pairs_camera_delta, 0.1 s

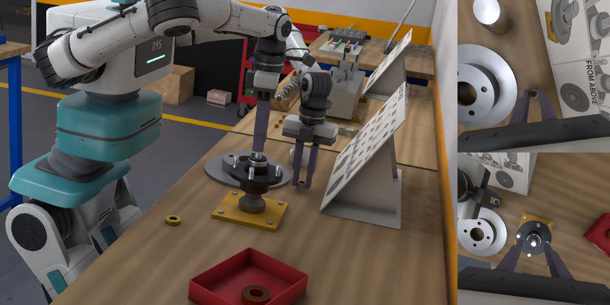R 70 -25 1381, -10 93 34, -14 33 -93, 58. L 189 76 1584, -10 93 34, 92 22 -32, 23. Base. Camera 625, 10 -93 -35

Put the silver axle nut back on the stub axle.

R: position x=-33 y=-2 z=-19 rotation rx=-0.1 ry=-0.1 rz=+0.2 grip=-6 | L: position x=+0 y=-38 z=-19 rotation rx=+0.0 ry=+0.0 rz=+0.0 grip=-10 | base forward=+0 left=+0 turn_left=+0.0
